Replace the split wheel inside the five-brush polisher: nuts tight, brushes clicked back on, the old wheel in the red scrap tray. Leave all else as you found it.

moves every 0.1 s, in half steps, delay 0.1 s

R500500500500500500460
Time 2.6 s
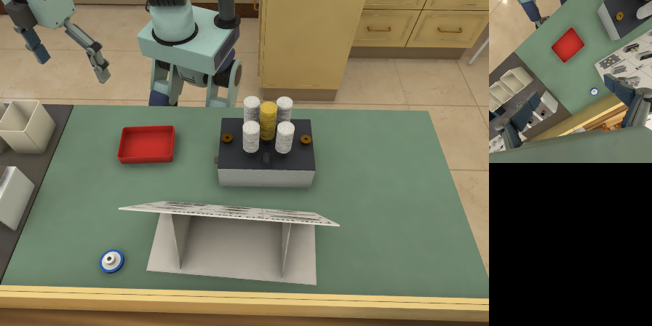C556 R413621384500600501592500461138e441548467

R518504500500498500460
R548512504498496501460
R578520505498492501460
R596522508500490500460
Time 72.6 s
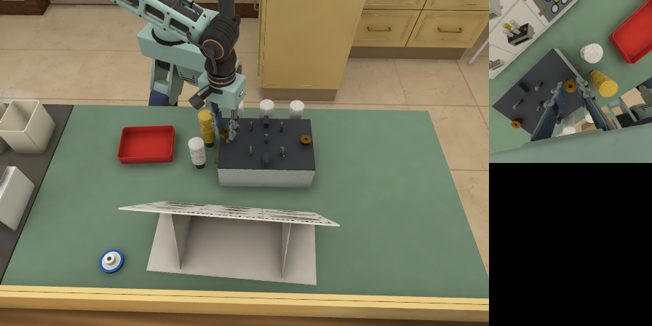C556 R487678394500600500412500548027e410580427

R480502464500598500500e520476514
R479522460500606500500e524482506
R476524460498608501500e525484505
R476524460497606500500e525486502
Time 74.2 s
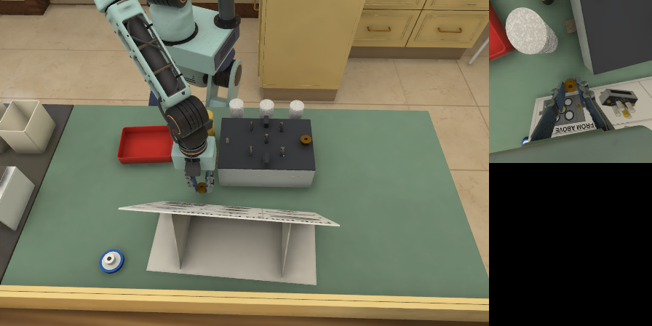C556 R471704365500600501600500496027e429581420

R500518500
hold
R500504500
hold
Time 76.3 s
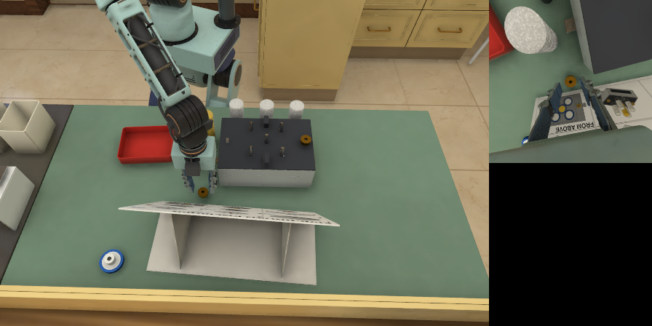C556 R471701365500600500600500496044e429579421

R508392504500506500500
R521400509500516500500e507460539
R554430520502540499500
R584464531502566499500
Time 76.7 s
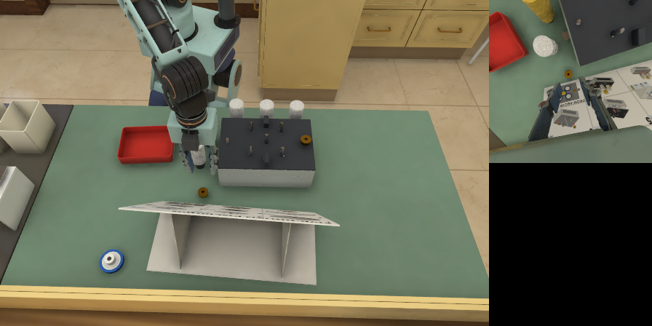C556 R474679366500600499599500486044e429569431

R600488538503578500500
R605498540500582500500
R603502538500582500500
R603502538502582499500
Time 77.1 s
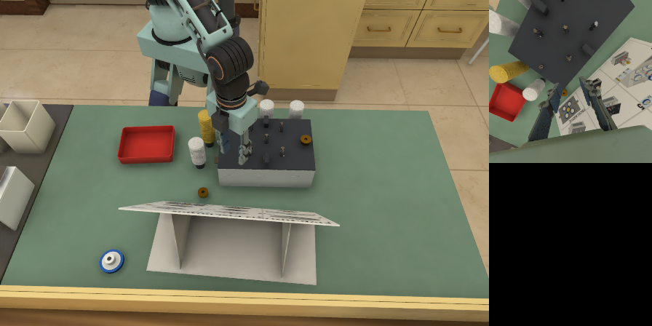C556 R496676375500600500574500433044e443565434

R606502539500584497500
R605502540499582498500e565506508
R605502540499582498500
R603502538499584498500
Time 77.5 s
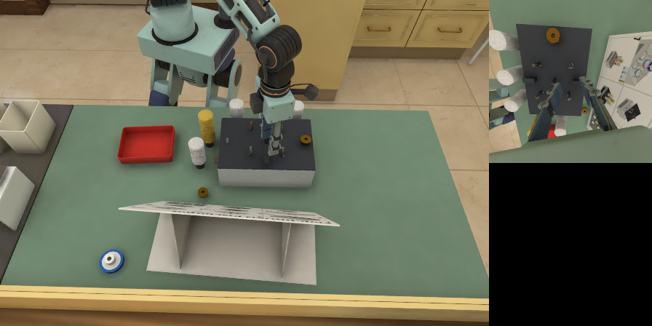C556 R519677384500600500521500402044e459565435

R600502538500580500500
R592504538502574499500
R561510522499548498500e552510519
R530516511499526498500e538504517
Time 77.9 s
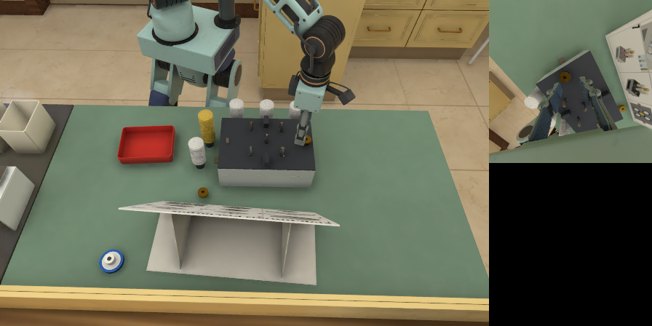C556 R539678392500600500465500406044e474568438

R511514504e520500512
Re509498508
hold
hold
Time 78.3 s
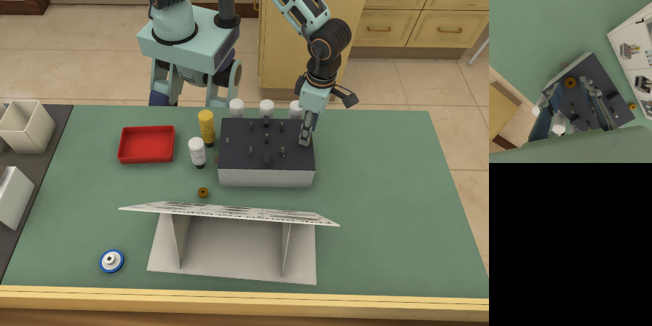C556 R541680392500600500458500409044e480569441

hold
R498514501e507502505
R500526503e516506507
R501528504e518506506
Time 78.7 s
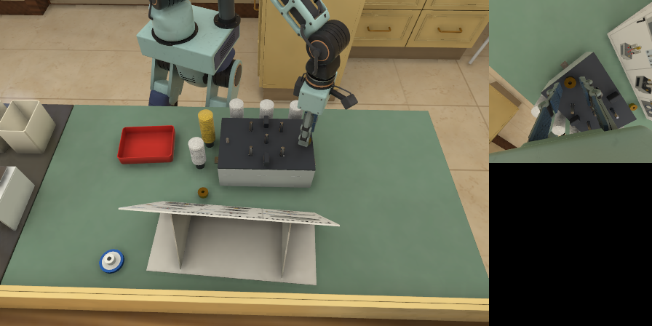C556 R541682393500600500458500409044e481569442

R500522503e514506504
R501516502e511504504
R500510500e510502505
hold
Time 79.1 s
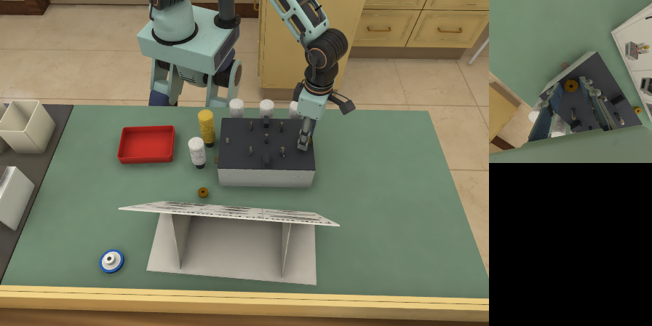C556 R541687393500600500458500409044e484571442

hold
hold
R500500500500500500471
hold
hold
